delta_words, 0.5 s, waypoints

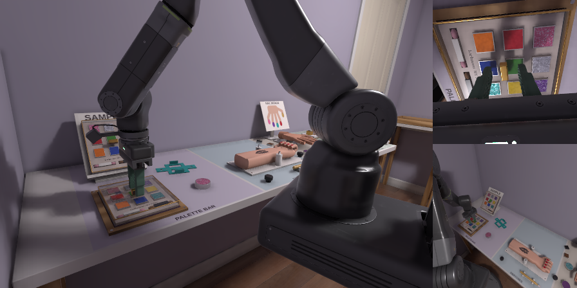R -192 276 542, 0 100 0, -59 0 81, 40. Base. Camera 318, 1 27 96, 100 -5 0

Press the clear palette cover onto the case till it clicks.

R right 1 up 71 tipaway 0 B500500500
